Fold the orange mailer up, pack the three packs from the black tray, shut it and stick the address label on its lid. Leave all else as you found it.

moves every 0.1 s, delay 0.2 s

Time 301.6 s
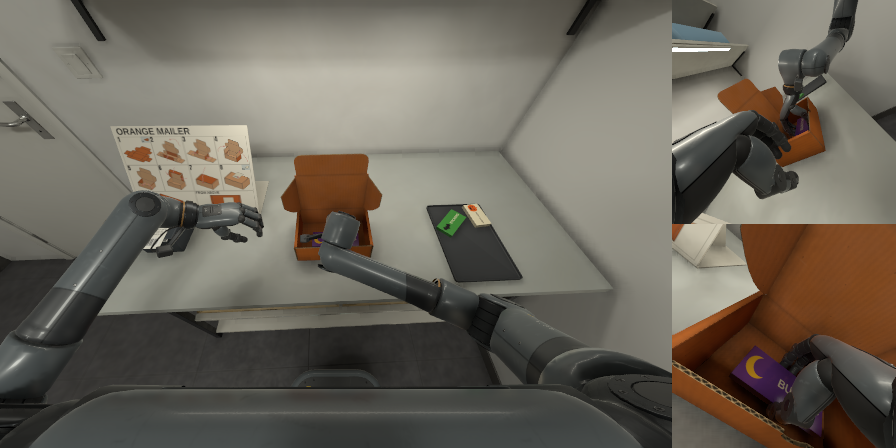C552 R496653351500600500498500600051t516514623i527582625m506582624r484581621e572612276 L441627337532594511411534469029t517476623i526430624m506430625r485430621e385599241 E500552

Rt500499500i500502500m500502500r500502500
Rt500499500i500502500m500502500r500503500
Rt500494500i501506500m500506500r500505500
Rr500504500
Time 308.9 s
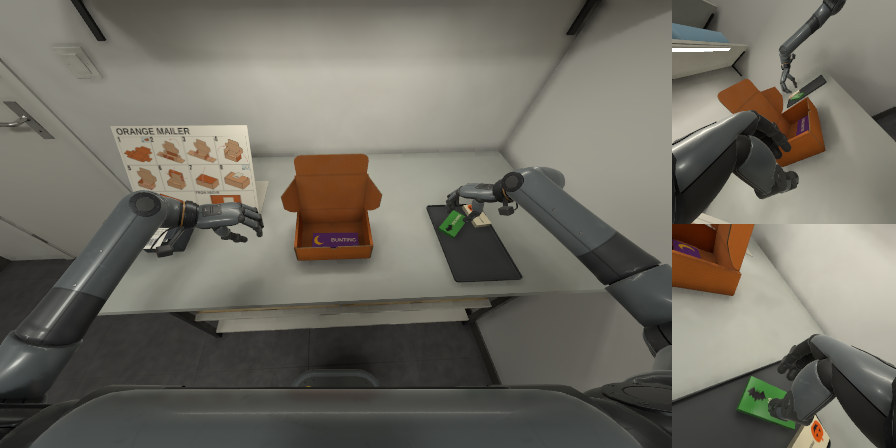C552 R597640365500600500441500581040t516519623i526575625m506575625r485575621e616583259 L441627337532594511411534469029t517476623i526430624m506430625r485430621e384599241 E500552

R503502502500497500500t500494500i500505500m500505500r500505500
R503503501500497500500t500498500i500502500m500502500r500502500
R503505501500496500500t500494500i501506500m500506500r499506500
R503506501500496500500t500498500i500502500m500502500r500502500
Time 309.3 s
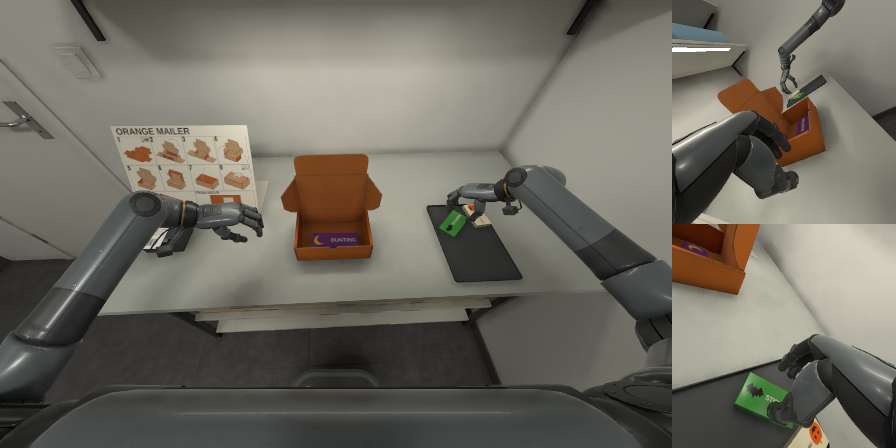C552 R598641366500600500436500577049t516514623i527580625m506580625r484580621e615583261 L441627337532594511411534469029t517476623i526430624m506430625r485430621e384599241 E500552

R502506501500497500500t501493500i501506500m500506500r499506500
R501506501500497499500t501498500i500501500m500501500r500502500
R501507501500497499500t500493500i501506500m500507500r499507500
R501508500500497500500t500498500i500502500m500502500r500502500
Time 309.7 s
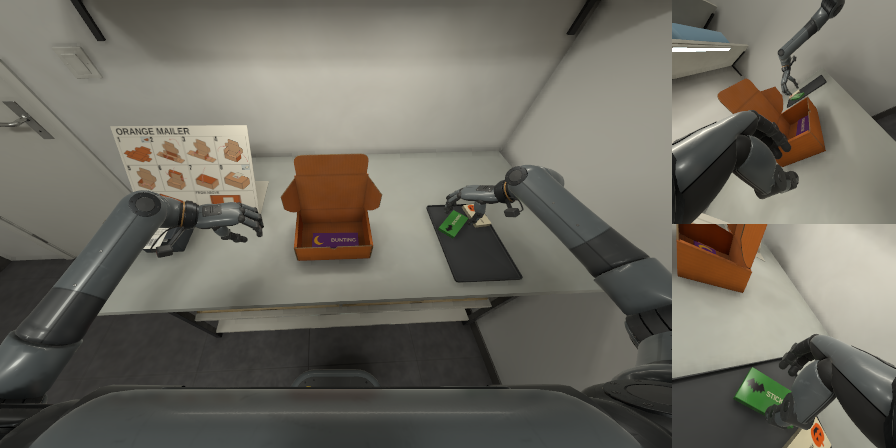C552 R599643366500600500433500574057t516510623i527583625m506583625r484583621e614584263 L441627337532594511411534469029t517476623i526430624m506430625r485430621e384599241 E500552

R501510500500497500500t500494500i501506500m500506500r500505500
R500513501500498500500
R500518501t500497500
R500521500i500501500
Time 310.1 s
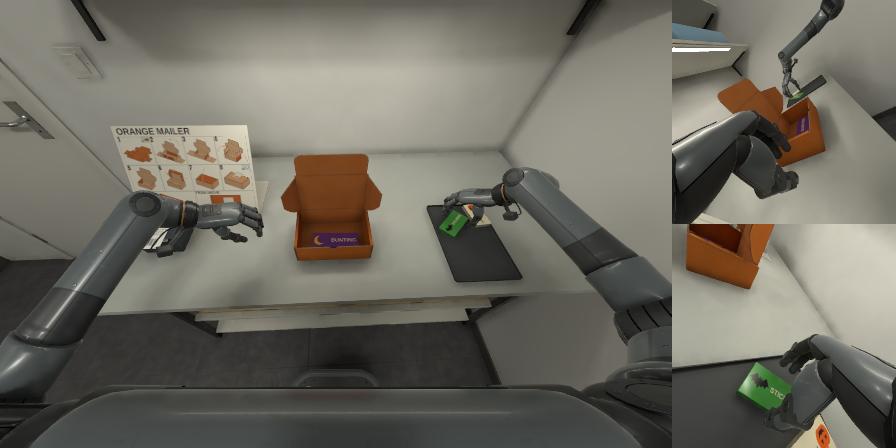C552 R599648367500600500429500570068t517504623i527589625m506589625r484589621e612585264 L441627337532594511411534469029t517476623i526430624m506430625r485430621e384599241 E500552

R500515499
hold
hold
Rt500504500i500498500m500497500r500498500
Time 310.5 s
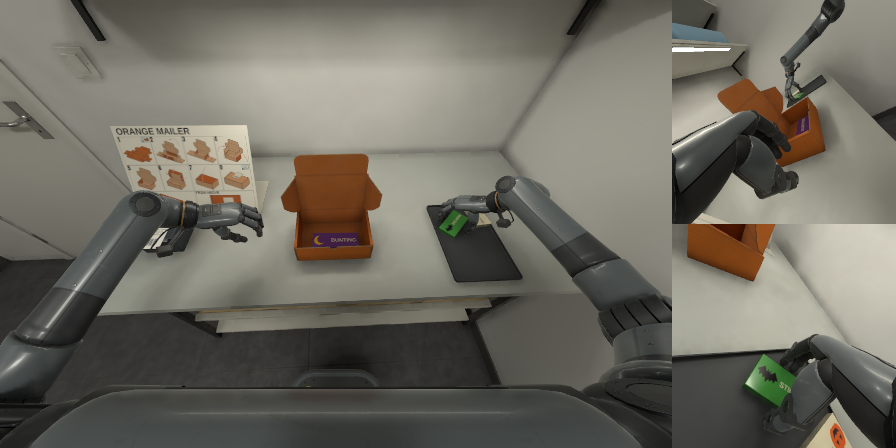C552 R599655366500600500429500570072t517502623i528591625m506591625r483591621e610588266 L441627336532594511411534469029t517476623i526430624m506430625r485430621e384599241 E500552

Rt500509500i499492500m500492500r501492500
Rt500513500i499488500m500488500r501489500
Rt500512500i499489500m500488500r501489500
Rt500505500m500493500
Rt500505500i500499500m500501500r500499500
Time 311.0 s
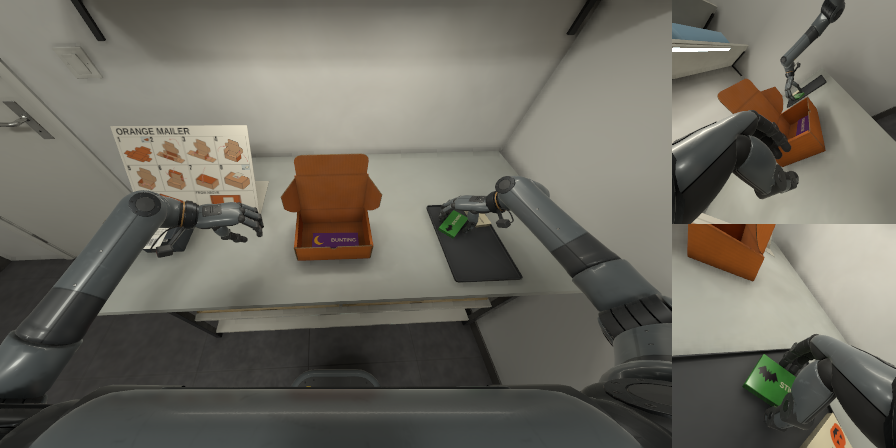C552 R599655367500600500429500570058t517510624i527584625m506584625r484584621e610588266 L441627337532594511411534469029t517476623i526430624m506430625r485430621e384599241 E500552

Rt501515498i500495499m500499499r500498499
Rt502525496i499491499m500497498r500497499
Rt501523496i499489498m500495498r500497499
Rt501524495i499485498m500491498
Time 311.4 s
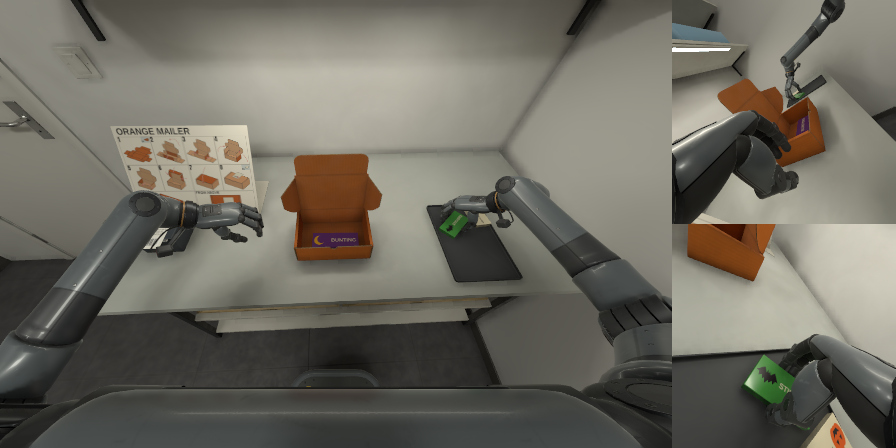C552 R599655367500600500429500570052t517512624i527581625m506581625r484581621e610588266 L441627337532594511411534469029t517476623i526430624m506430625r485430621e384599241 E500552

Rt501524496
Rm500491499
hold
hold
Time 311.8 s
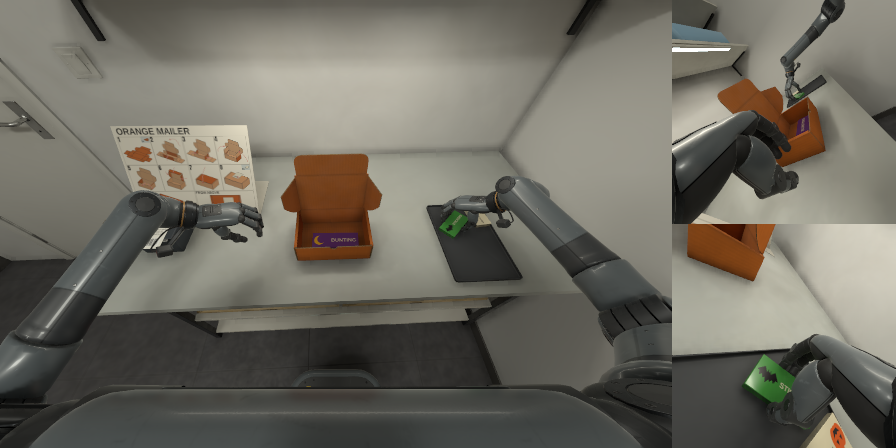C552 R599655367500600500429500570050t517514623i527580625m506581624r484581621e610588266 L441627337532594511411534469029t517476623i526430624m506430625r485430621e384599241 E500552

hold
hold
R500499500
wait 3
R500480499
R500463499500502500500
R498467497500509500500
R494480495500515500500
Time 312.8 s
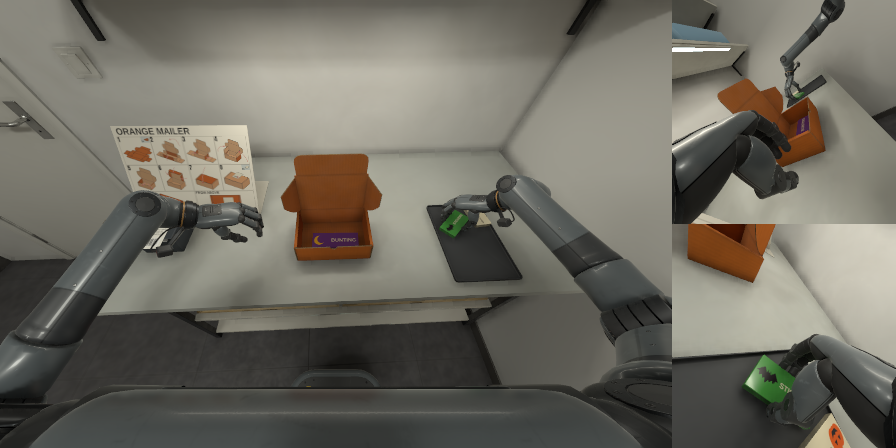C552 R599651366500600500429500570050t517514624i527580625m506580624r484581621e611587265 L441627336532594511411534469029t517476623i526430624m506430625r485430621e384599240 E500552

R490487492499517500500
R486489490500518500500
R482490487500518500500e510491479
R478491484500518501500e507495481
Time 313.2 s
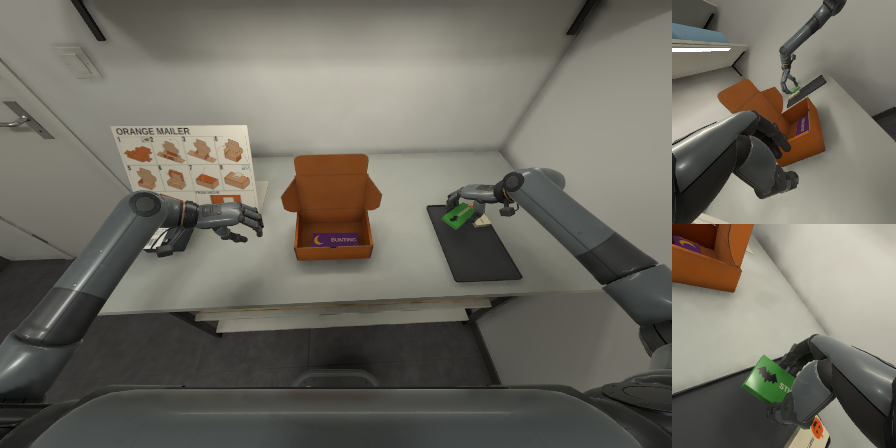C552 R597640365501600500444501583050t517514624i527580625m506580624r484581621e616583258 L441627337532594511411534469029t517476623i526430624m506430625r485430621e384599241 E500552

R475492482500518501500
R472493482500518500500
R469494482500518500500
R466495481500518500500
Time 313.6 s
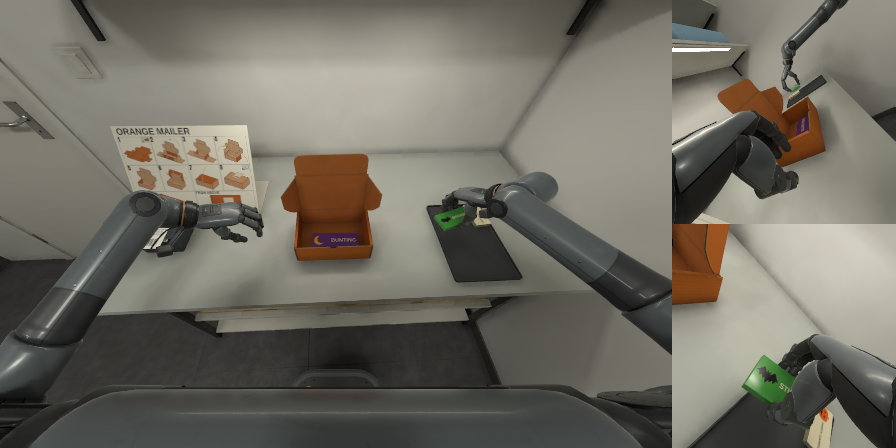C552 R588636358500600500468500595050t517514624i527580625m506580624r484581621e619581249 L441627337532594511411534469029t517476623i526430624m506430625r485430621e384599241 E500552

R465495481500518500500
R464495481500518500500
R463496482500518500500
R461497484499518500500
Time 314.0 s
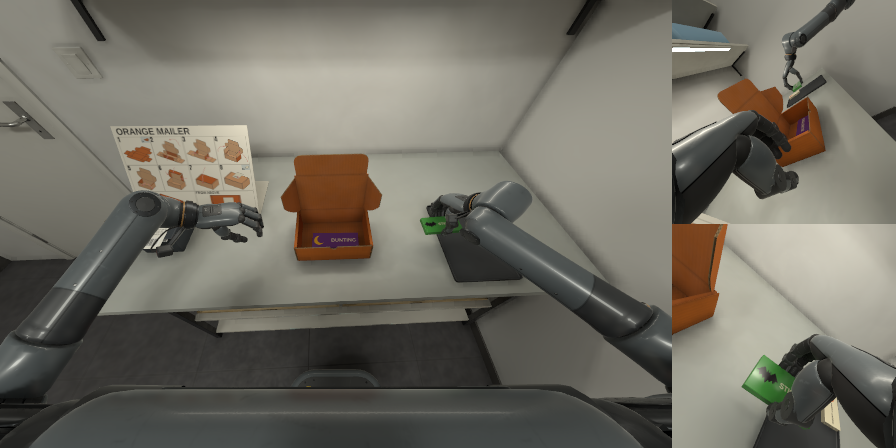C552 R575633351501600500492500600050t517514624i527580625m506580624r484581621e616588245 L441627337532594511411534469029t517476623i526430624m506430625r485430621e384599241 E500552

R460498486499518500500
R460498488500517500500
R459498491500514500500
R457498493500512500500
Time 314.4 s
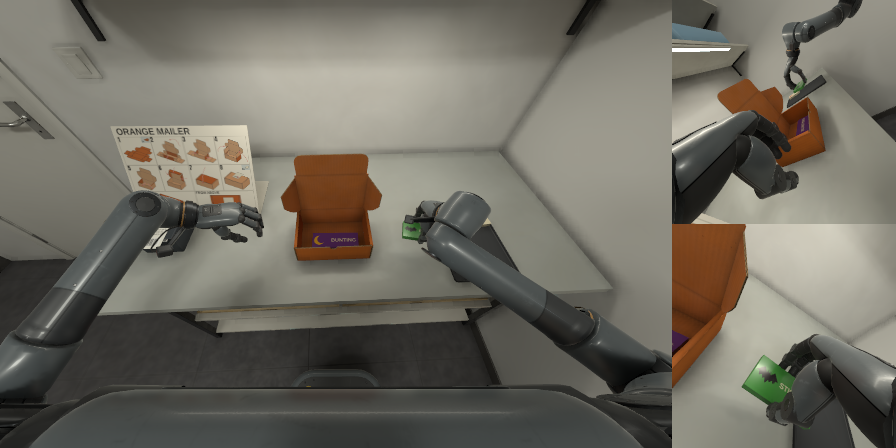C552 R559632344500600500520500598050t516514624i527580625m506580624r484581621e608599250 L441627337532594511411534469029t517476623i526430624m506430625r485430621e384599241 E500552

R453499495499507500500e468515530
R450499498
R449499500500498500500
R450500501500496500500
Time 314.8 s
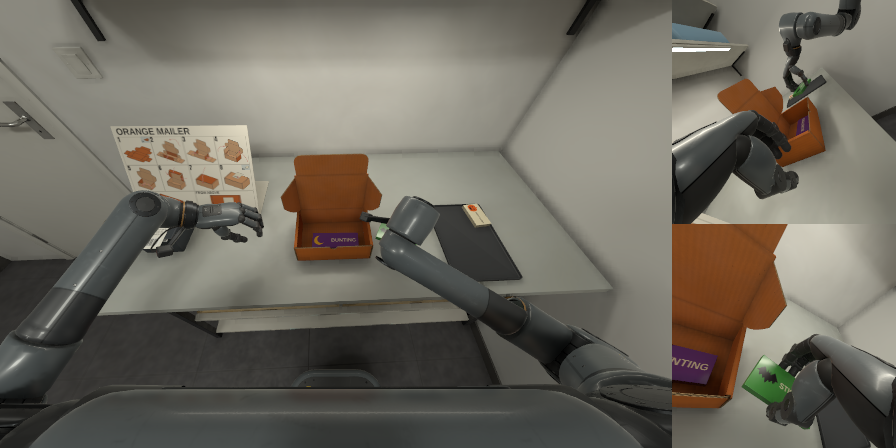C552 R537631340500600500541500591050t516514624i527580625m506580624r484581621e595608262 L441627337532594511411534469029t517476623i526430624m506430625r485430621e384599241 E500552

R454501504500491500500
R458502508500485500500e483496521
R462503512499482501500e488493520
R466505515499481501500e489492517
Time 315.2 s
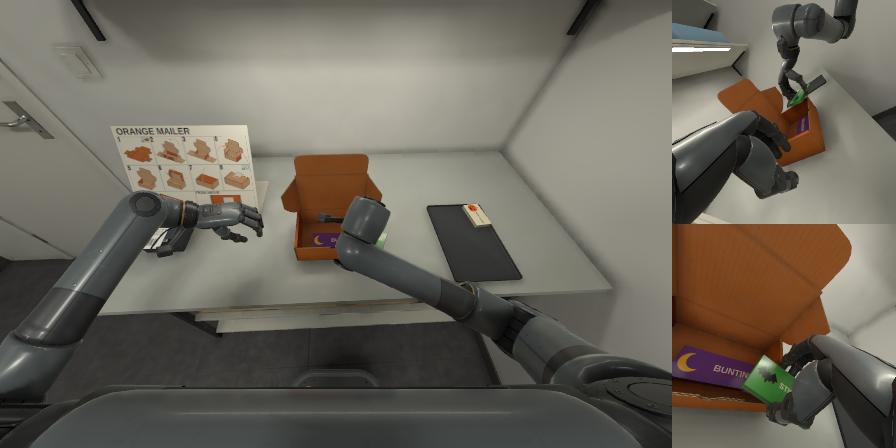C552 R515631340501600500534500594050t516514624i527580625m506580624r484581621e581611273 L441627337532594511411534469029t517476623i526430624m506430625r485430621e385599241 E500552

R471508520500481501500
R476510521500483501500
R486507514500489501500
hold
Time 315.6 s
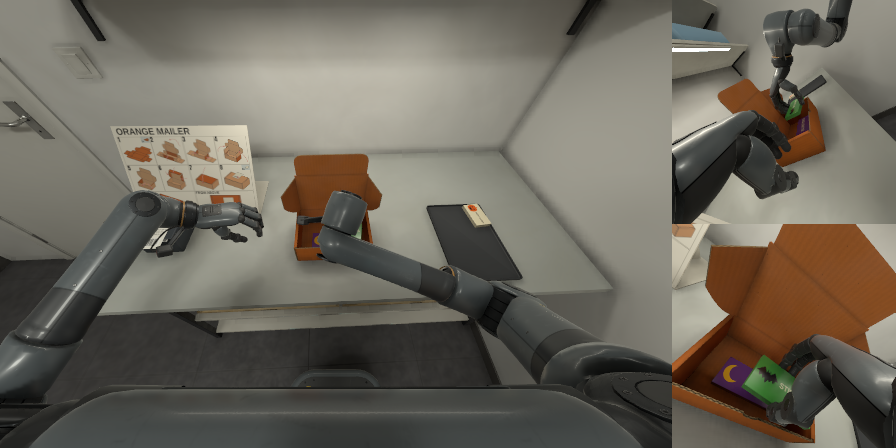C552 R501632346501600499511500599050t516514624i527580625m506580624r484581621e575608281 L441627337532594511411534469029t517476623i526430624m506430625r485430621e384599241 E500552

hold
hold
Rt503525495i499487498r500497500
hold
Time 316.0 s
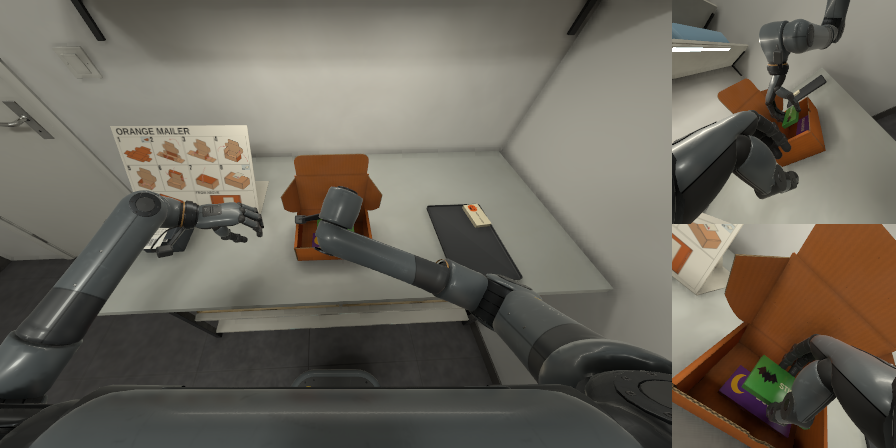C552 R496635351500600499498501600050t516514624i527580625m506580624r484581621e574606283 L441627337532594511411534469029t517476623i526430624m506430625r485430621e385599241 E500552

R500512501t504531493i499483497m500490498r500496500
R501532501500501500500t503532492r500496500
R501540500i499482497r500496500
R500532499r500496500
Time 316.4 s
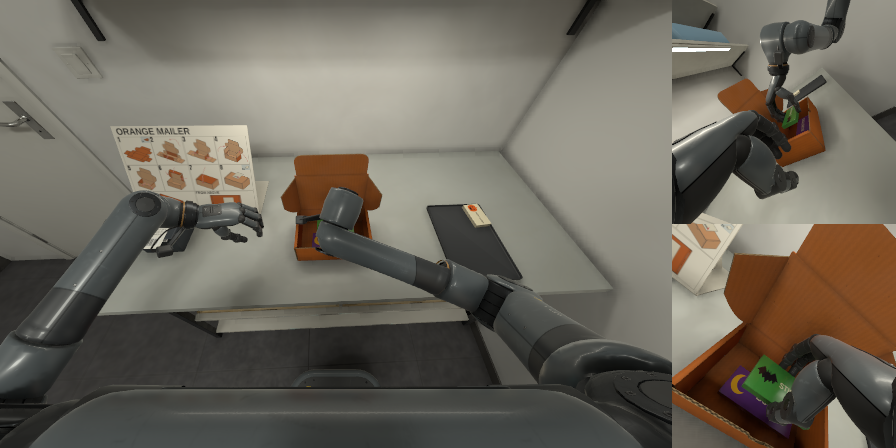C552 R496637351500600500498500600050t517514623i527580624m506580624r484580621e574607282 L441627337532594511411534469029t517476623i526430624m506430625r485430621e385599241 E500552

R500520499t501516498i499491499m500495499r500498500e502502497
R500508500t500499500i500499500m500499500r500500499
Rt500499500i500501500m500501500r500501500
Rt500499500i500502500m500502500r500502500
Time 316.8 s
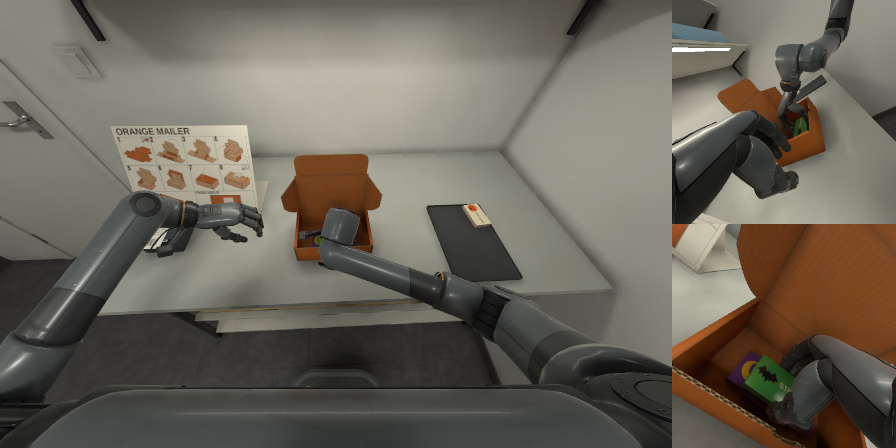C552 R496651351500600499499501600049t517514623i527580624m506580624r484580621e574609279 L441627337532594511411534469029t517476623i526430624m506430625r485430621e385599241 E500552

Rt500499500i500502500m500503500r500503500
Rt500499500i500503500m500503500r500503500
Rt500494500i501505500m500505500r500505500
Rt500495500m500503500r500503500
Rt500497500i500501500
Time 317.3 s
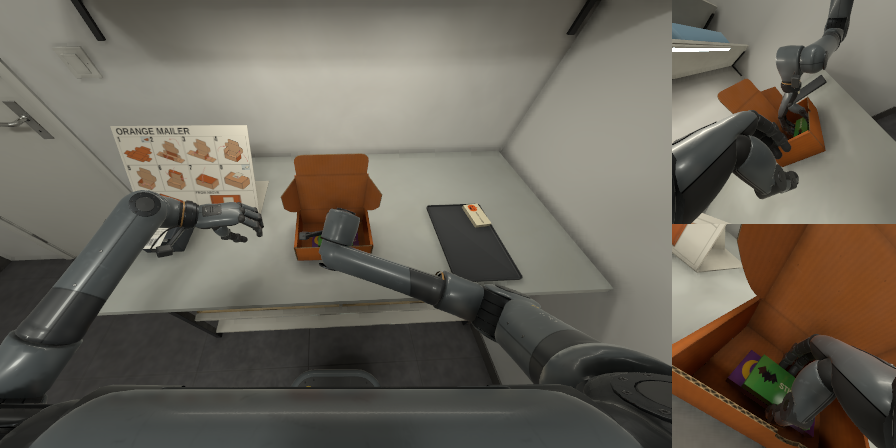C552 R496651351500600500499500600056t517511624i527583625m506583625r484583621e574609279 L441627337532594511411534469029t517476623i526430624m506430625r485430621e384599241 E500552

hold
R500488500t500501500i500499500
R500465500
R505455494500504500500
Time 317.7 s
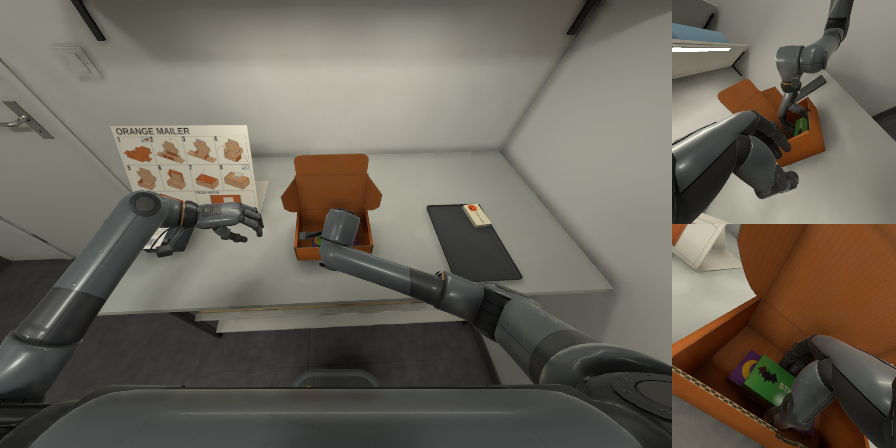C552 R496651351500600500498500600063t517507624i527586625m506586625r484586621e574609279 L441627337532594511411534469029t517476623i526430624m506430625r485430621e384599241 E500552

R514461485500510500500
R526473480500517499500
R540485478500522499500e514505484
R549493481500522500500e521505479
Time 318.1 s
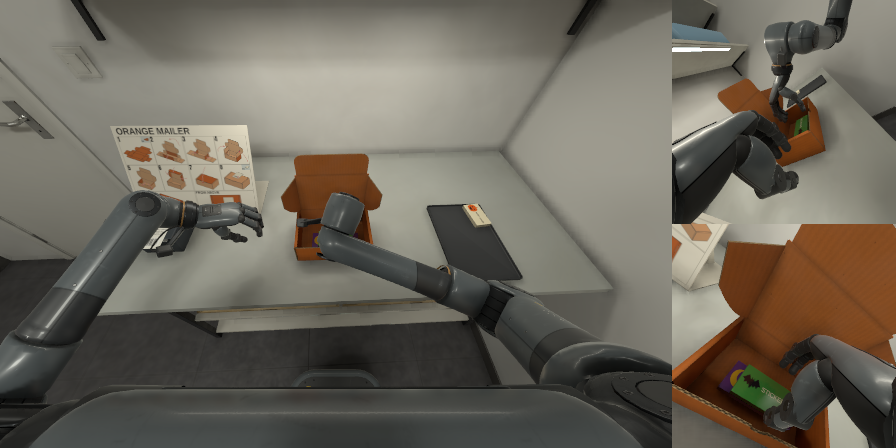C552 R499635348499600500506500600062t517507624i527586625m506586625r484586621e575608280 L441627337532594511411534469029t517476623i526430624m506430625r485430621e385599241 E500552

R553497487500519500500e524503477
R554500493499513499500e528499475
R555501497499506499500e533494473
R555501500500503499500e535490472
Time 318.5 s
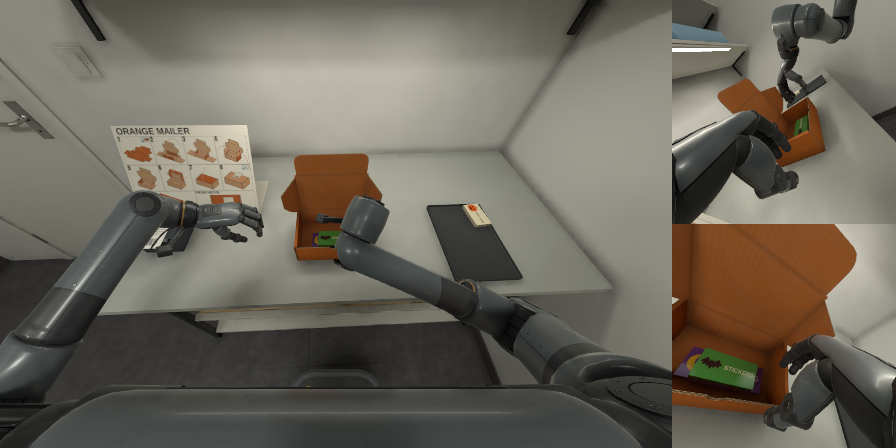C552 R518630340499600501536500593062t517507624i527586625m506586625r484586621e583610271 L441627337532594511411534469029t517476623i526430624m506430625r485430621e384599241 E500552

R555501503500504499500e532488473
R555502506500508500500t500499500i500501500m500501500r500501500e524489477
R554503509500514500500e516493483
R553503512500518499500i500502500e509495490
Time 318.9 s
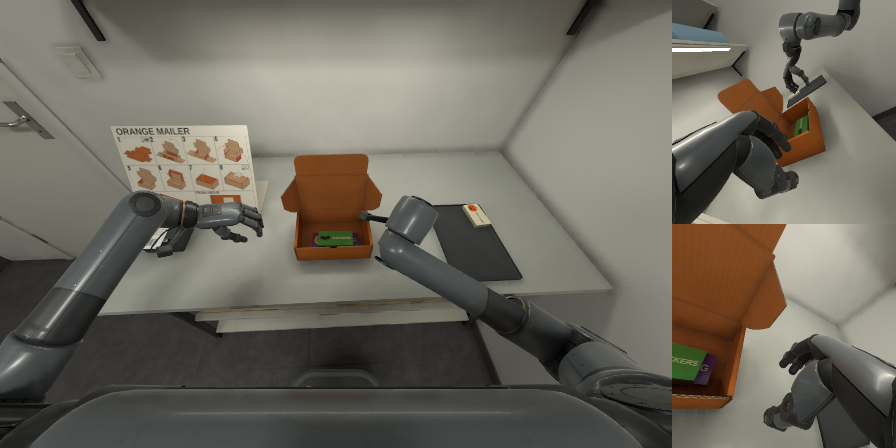C552 R543631340500600500543500590062t517507624i527586625m506586625r484586621e598607259 L441627337532594511411534469029t517476623i526430624m506430625r485430621e384599241 E500552

R552503514500519499500t500499500i500501500m500501500r500501500e506496495
R551505516500519500500t500498500i500501500m500501500r500502500e503497499
R551505519500519500500i500501500e501497504
R550505521500519499500m500502500e500497509
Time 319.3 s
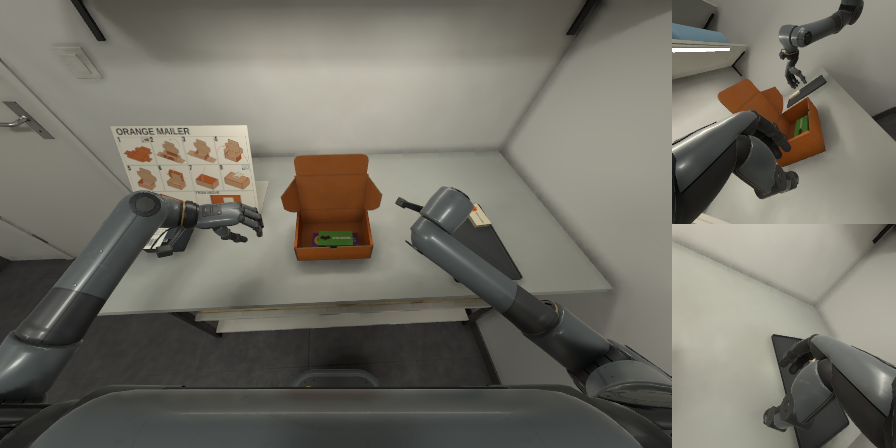C552 R566632345500600500564500577064t517507624i527587625m506587625r484587621e603604253 L441627337532594511411534469029t517476623i526430624m506430625r485430621e385599241 E500552

R549506523501519499500t500499500i500501500e498497513
R548507525501519499500t500499500i500502500r500501500e496497517
R547507528501518499500t500499500e494495523
R545508530500518500500t500498500m500501500r500502500e492493527
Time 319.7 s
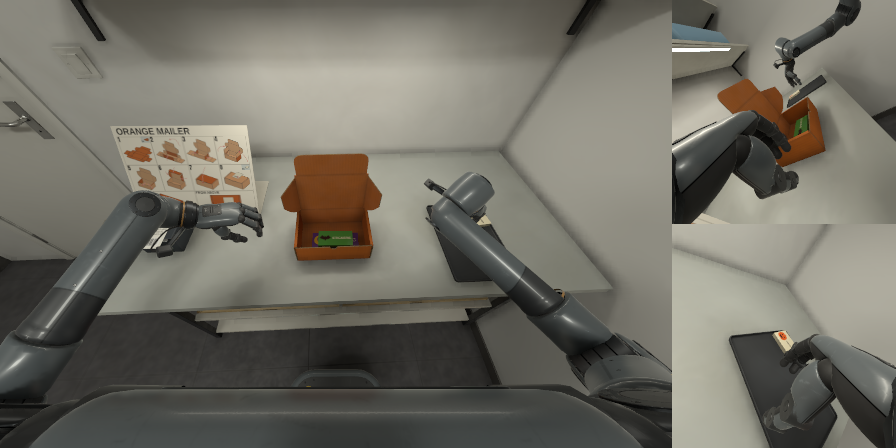C552 R586635352500600499581501559067t517505624i527588625m506589624r484589621e603603257 L441627337532594511411534469029t517476623i526430624m506430625r485430621e384599241 E500552

R544508531500518500500r500501500
R543508532501517499500i500501500m500502500r500501500
R542509534501517499500t500499500m500501500r500501500
R532506528501513499500
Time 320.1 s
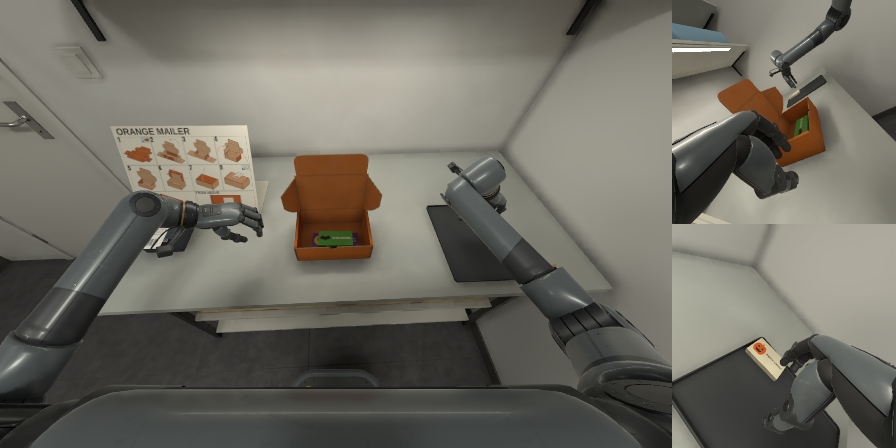C552 R607638364499600499594501534069t517504624i527590625m506590624r484590621e599600269 L441627337532594512411534469029t517476623i526430624m506430625r485430621e384599241 E500552

R513502514501506499500
R502500503
hold
hold
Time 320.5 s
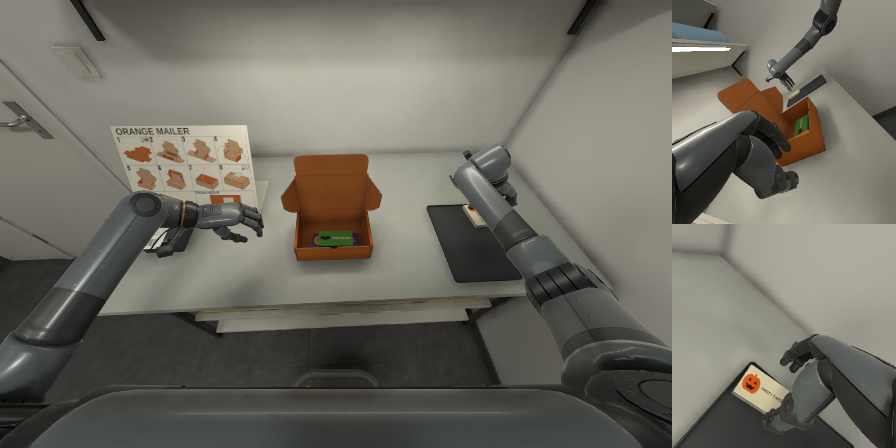C552 R622642376499600499599501512071t517503624i528590625m506591624r483591621e593594282 L441627336532594511411534469029t517476623i526430624m506430625r485430621e384599240 E500552

R498515504
R497529508
R498527506
R499517502
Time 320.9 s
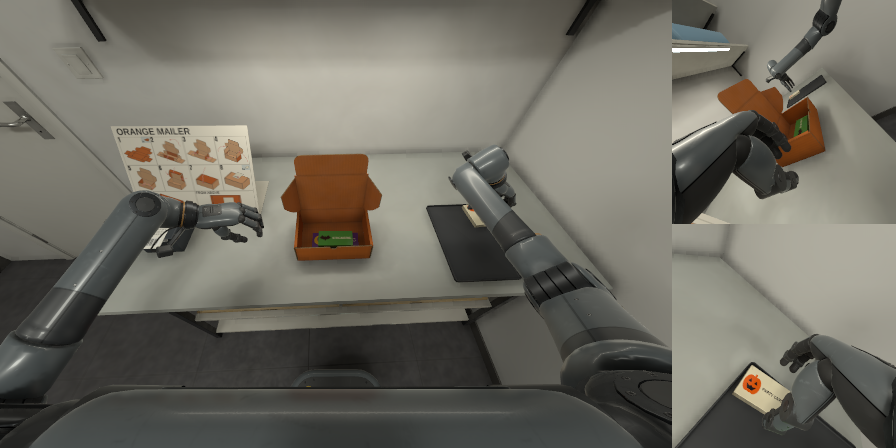C552 R623642377500600500599500512071t517503624i528590625m506591624r483591621e592595283 L441627337532594511411534469029t517476623i526430624m506430625r485430621e384599241 E500552

R496508499
R492502498
R492501498
R493502499
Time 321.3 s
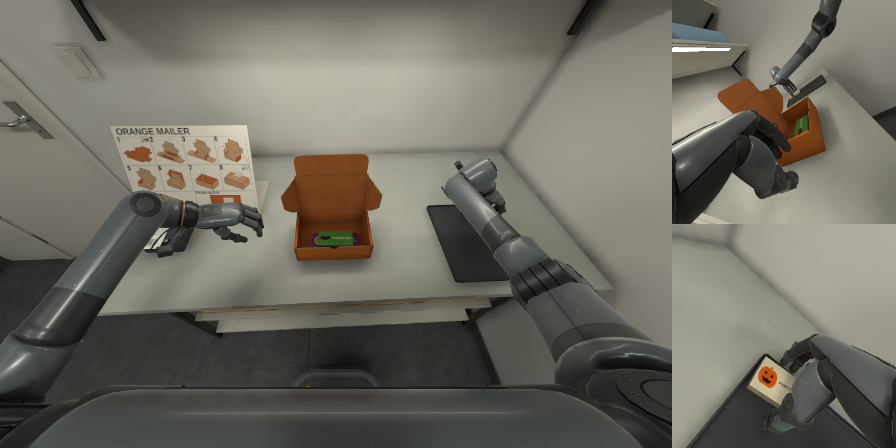C552 R621653378500600500599500513071t517503624i528590625m506591624r483591621e589596285 L441627337532594511411534469029t517476623i526430624m506430625r485430621e384599241 E500552

R494503499
R495504499500499500500
hold
hold
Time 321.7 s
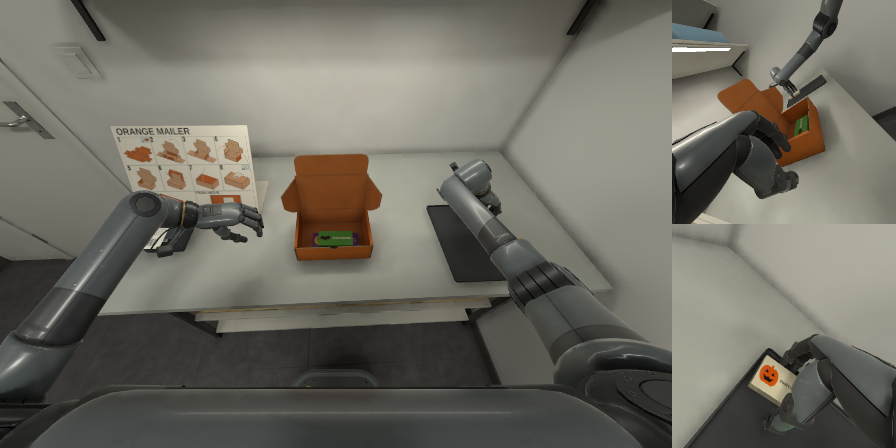C552 R618654378500600500599500513072t517503624i528591625m506591624r483591621e588597284 L441627337532594511411534469029t517476623i526430624m506430625r485430621e385599241 E500552

Rt500503500i500497500m500497500r500497500
Rt500508500i499491500m500492500r501491500
Rt500512500i499488500m500488500r501488500
Rt500511500i499488500m500488500r501488500
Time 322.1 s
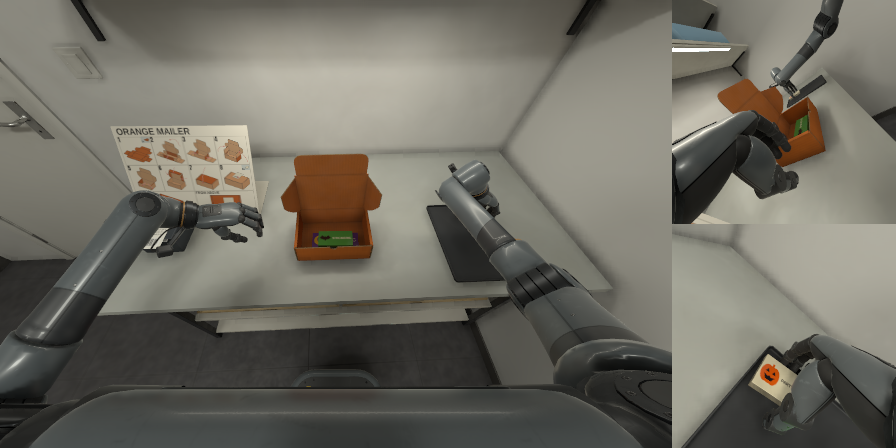C552 R617654377500600500599500513071t517503624i528590625m506591624r483591621e588598283 L441627337532594511411534469029t517476623i526430624m506430625r485430621e384599241 E500552

Rt500510500i500495500m500490500r500495500
R500500500t500499500i500499500m500501500r500499500
Rt501509499i500496499m500500499r500499500
Rt501519498i499491499m500497499r500498500
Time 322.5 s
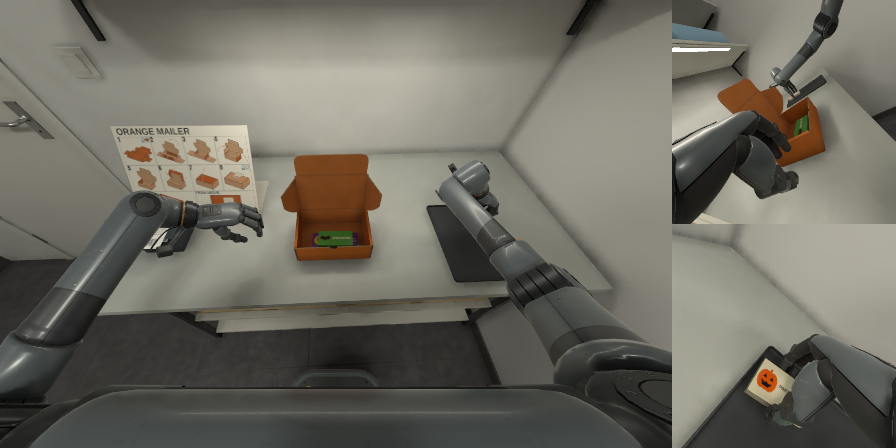C552 R617654378500600500599500513053t517511624i526579625m506580625r485579621e588598284 L441627337532594511411534469029t517476623i526430624m506430625r485430621e384599241 E500552

Rt502525496i499488498m500494498r500497500
hold
Rt501525496i499485498m500491499
Rt501524496
Rr500496499
R500497500
R500480500500499500500
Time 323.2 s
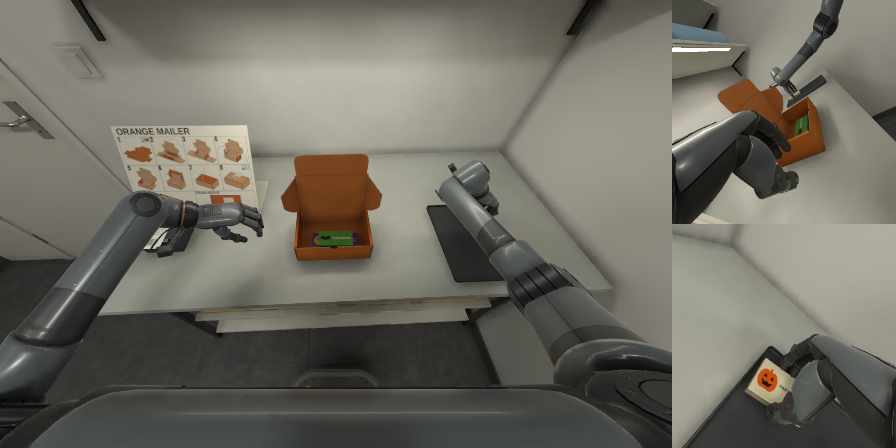C552 R617654378500600500599500513049t517513624i526579625m506579625r485580621e588598284 L441627337532594511411534469029t517476623i526430624m506430625r485430621e384599241 E500552

R499464499500497500500e515493495
R494467494500491500500
R487478489500485500500
R478485483499482500500
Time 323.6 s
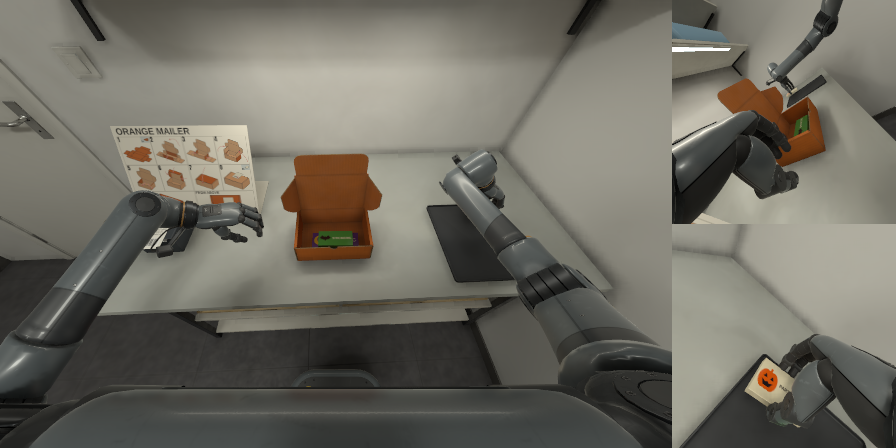C552 R617646377500600500599500515049t517513624i526579625m506579625r485579621e591596282 L441627336532594511411534469029t517476623i526430624m506430625r485430621e384599240 E500552

R469487479499481500500
R462489474500482500500
R458490471500482500500
R455493470499483501500e509505475
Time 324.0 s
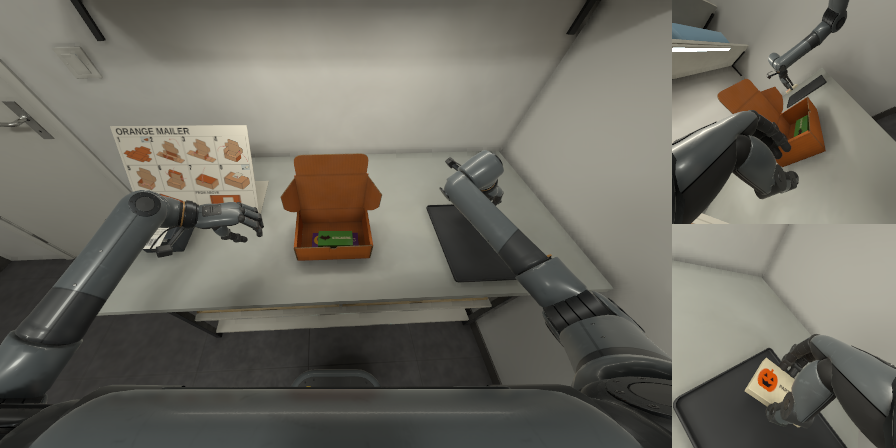C552 R608638371500600500592499540049t516513624i526578625m506579625r485578621e599599271 L441627337532594511411534469029t517476623i526430624m506430625r485430621e384599241 E500552

R454494471499484501500e507503480
R453495472499485500500e503505483
R453496473499486500500e501505487
R452497475499485501500
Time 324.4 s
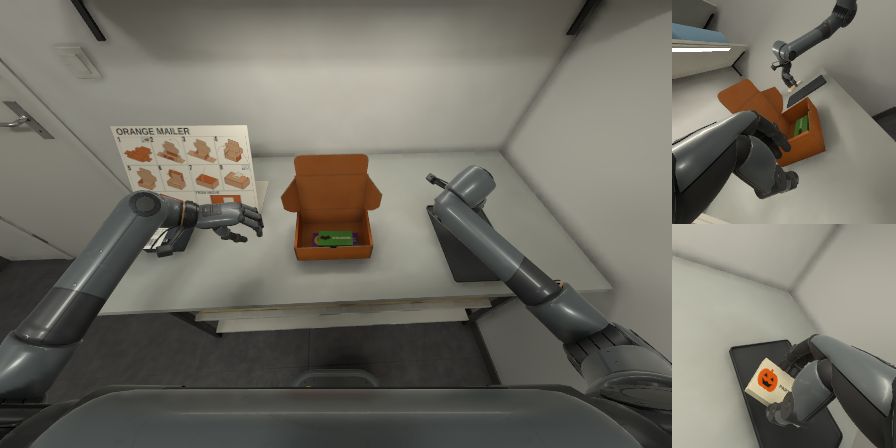C552 R586634357501600501577499564049t516513624i526578625m506579625r485578621e603601260 L441627337532594511411534469029t517476623i526430624m506430625r485430621e384599241 E500552

R452497476499485501500
R451497477499485500500
R450498480499485500500
R449498484499485501500e492505508
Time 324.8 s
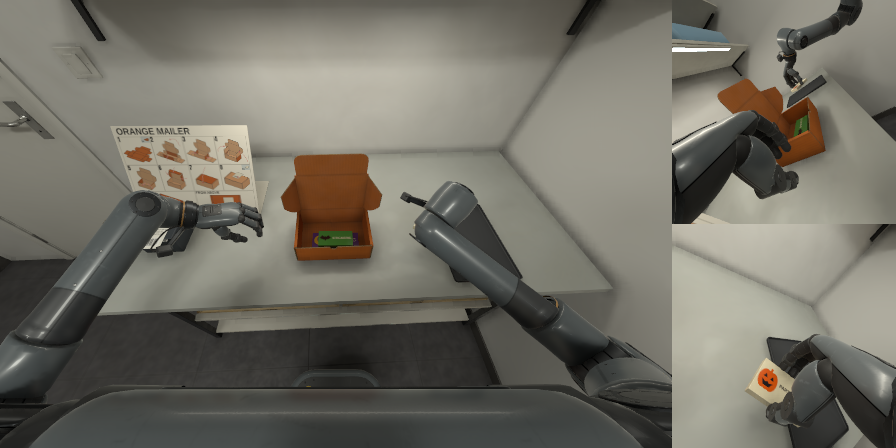C552 R565632346500600501560499580049t516513624i526578625m506579625r485578621e603604255 L441627337532594511411534469029t517476623i526430624m506430625r485430621e384599241 E500552

R448498488500486501500e489505514
R447499492500491500500e479509521
R447499496e469511526
R446499499e464510528
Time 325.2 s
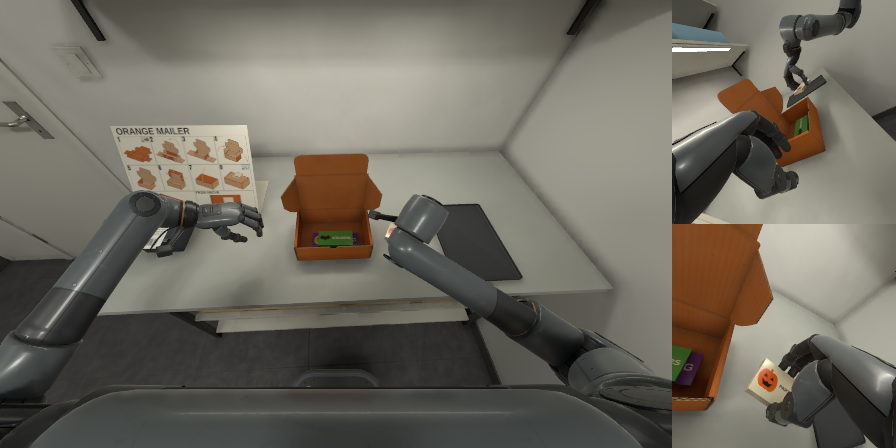C552 R542631340500600501542499591049t516513624i526578625m506579625r485578621e599606258 L441627337532594511411534469029t517476623i526430624m506430625r485430621e384599241 E500552

R447499501499498501500e464508527
R451500505499491501500t503525496m500492498r500498500e472503524
R456501508500484501500e481498520
R461503511500482501500e486495518
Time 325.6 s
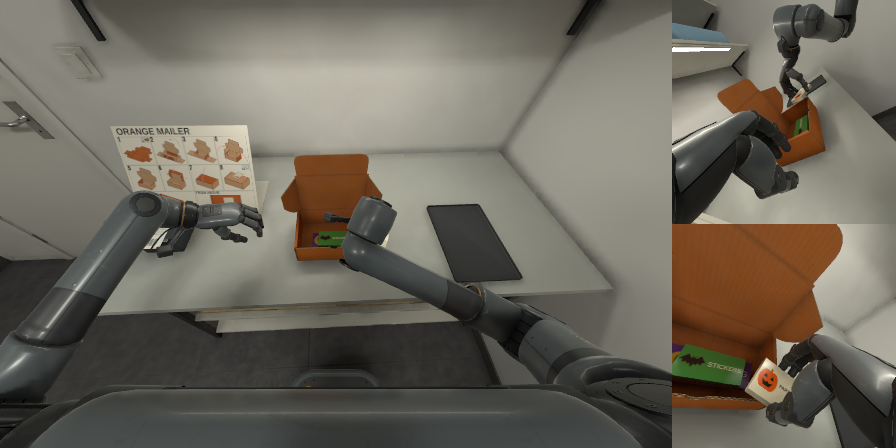C552 R518630340500600500538500592049t516513624i526578625m506579625r485578621e584611270 L441627337532594511411534469029t517476623i526430624m506430625r485430621e385599241 E500552

R465504515500481500500
R470508521500481500500
R475511523500483501500
R486507515500489501500
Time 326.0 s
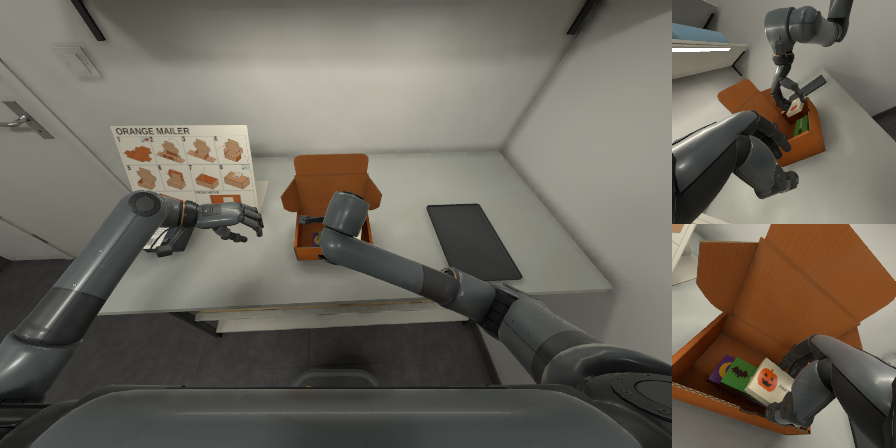C552 R501632346501600500511500599049t517513624i526579625m506579625r485578621e576609279 L441627337532594511411534469029t517476623i526430624m506430625r485430621e384599241 E500552

R496502505
hold
R502499500501500501500
hold
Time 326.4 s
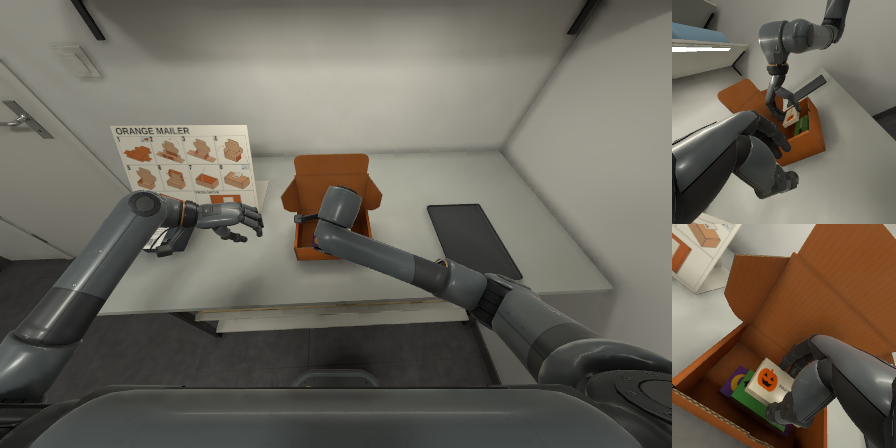C552 R496635351501600499498501600049t517513624i526579625m506579625r485578621e574606283 L441627336532594511411534469029t517476623i526430624m506430625r485430621e385599240 E500552

hold
R500518502t502529494i499484497m500491497r500497500
R500534502500501500500t503532493i499482497m500490497r500497500
R500532501
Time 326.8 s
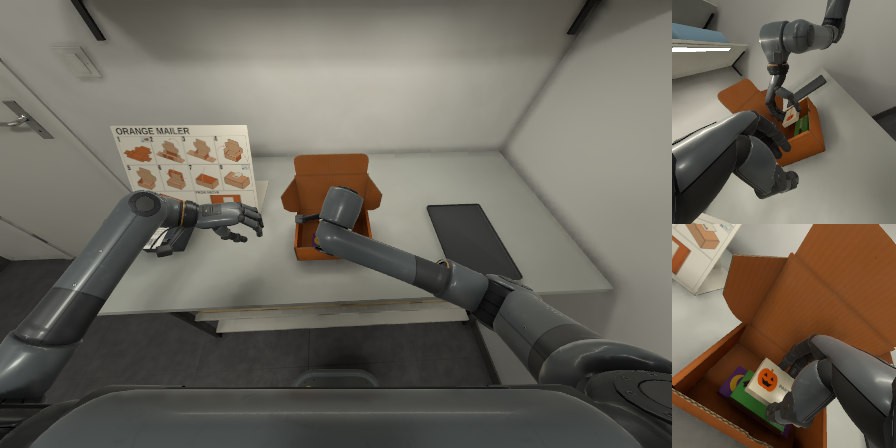C552 R496635351500600500498500600049t517513624i526579625m506579625r485578621e574607283 L441627337532594511411534469029t517476623i526430624m506430625r485430621e384599241 E500552

R500521501t502525495i499486498m500492498e501501497
R500511500t500508499i500495499m500497499r500499500
Rt500499500i500501500m500501500r500501500
Rt500499500i500502500m500502500
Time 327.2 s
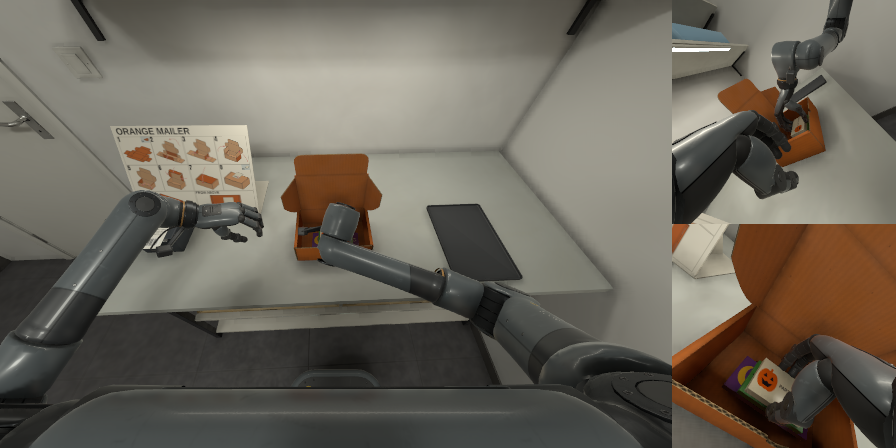C552 R496647352500600500499500600049t517513624i526578625m506579624r485578621e574609280 L441627337532594511411534469029t517476623i526430624m506430625r485430621e384599241 E500552

Rt500499500i500502500m500502500r500502500
Rt500498500i500502500m500503500r500503500
Rt500496500i500504500m500505500r499506500
Rm500504500
